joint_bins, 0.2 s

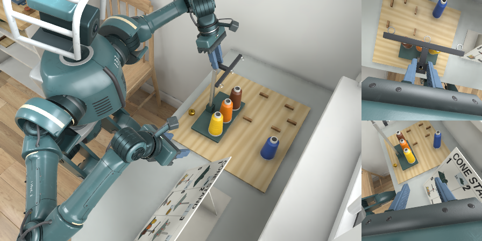R joints 87 55 -57 120 -76 76 3, 413 -109 1064, 27 61 -75, 91 -41 -1, 60. L joints 100 63 -64 121 -83 104 49, 403 255 1060, 34 -6 -94, -16 -99 1, 23. Torso joints 301. Base. Camera 600 -490 1770, -24 53 -81, 91 41 -1

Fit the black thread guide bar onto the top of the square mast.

128 128 128 128 128 128 128 138 127 129 128 129 127 127 128 0 128 128 128 128
